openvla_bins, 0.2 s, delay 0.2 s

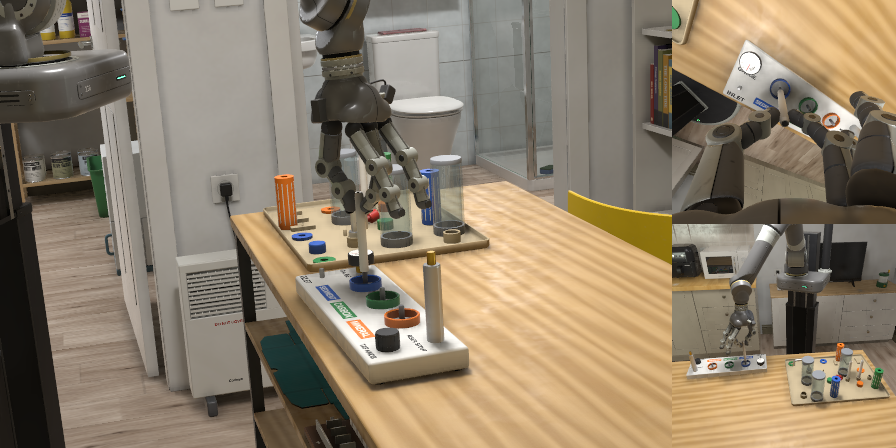R 33 -37 1612, 13 97 19, 71 5 -70, 8, tips 0 -17 175, 30 94 176, 0 14 178, -30 97 176. Base. Camera 534, -7 -97 -25

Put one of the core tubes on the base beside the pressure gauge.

129 135 130 128 128 128 0 128 128 128 128 128 128 128 128 128 128 128 128 128 128 128
